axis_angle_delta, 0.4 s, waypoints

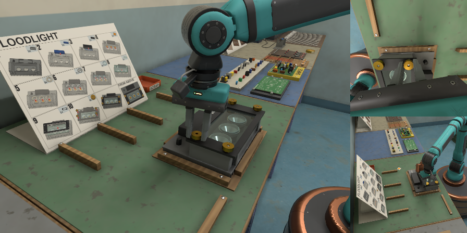R 407 554 95, 0 0 -100, 88 48 0, 24. Camera 86 911 388, 66 -59 -47, -65 -76 4

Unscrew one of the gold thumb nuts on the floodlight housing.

position: 0.1 -0.1 0.0; rotation: 0.00 0.00 1.00 60.0; gripper: 0.0
